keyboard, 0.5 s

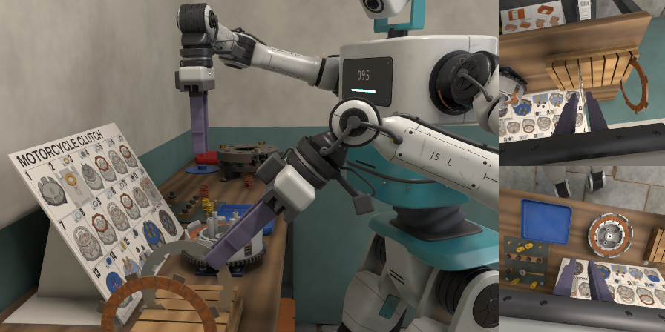R -106 156 981, 0 100 0, -11 0 -99, 26. L -48 250 618, -70 71 9, -12 1 -99, 20. Base. Camera 1196, 0 20 98, 100 2 0

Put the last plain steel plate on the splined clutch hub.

L> x20
